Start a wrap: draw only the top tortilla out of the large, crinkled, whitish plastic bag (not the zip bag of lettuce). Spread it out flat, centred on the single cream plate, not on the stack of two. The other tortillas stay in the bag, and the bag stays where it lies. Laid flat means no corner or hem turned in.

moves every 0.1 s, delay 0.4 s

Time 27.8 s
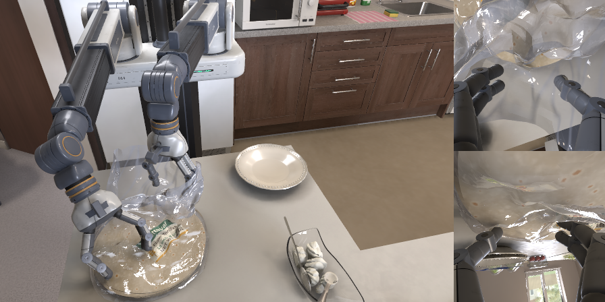C537 R448641344549578460571491570071t500456645i512543647m488543647e415590393 L465629388499599488405503532066t500542645i512459647m488459647e468569420

L500492499
L500493499499500500500
Rt500501501
L500499500
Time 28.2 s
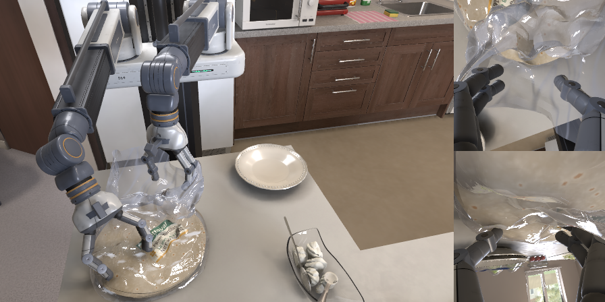C537 R448641344549577460571491570071t500456645i512544646m488543647e415590393 L465625388499599487405504532066t500542645i512459647m488459647e468566421

hold
hold
hold
Ri500498501
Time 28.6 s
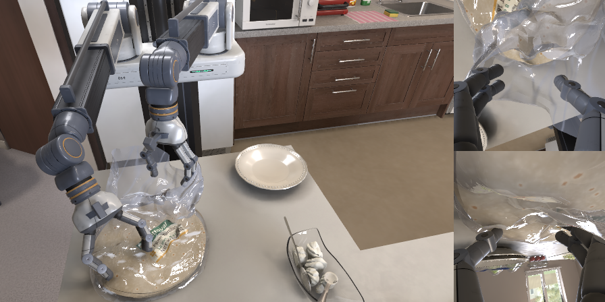C537 R448641344549577460571491570071t500456645i512543646m488543647e415590393 L465622388499599485405504532066t500542645i512459647m488459647e468563421

hold
Lt500497500i500502500m500503500
R501508501 L501505501497501501500t500489500i500511500m500511500
R501509501i500498500 L501510501494502502500t500495500i500504500m500504500
L502516503489504503500t500490498i500508499m500508499
R501510501t500501500 L503519503486506504500t500495500i500505500m500505500
L504522505484507504500i500505500
L504523504483507505500t500495500i500504500m500504500
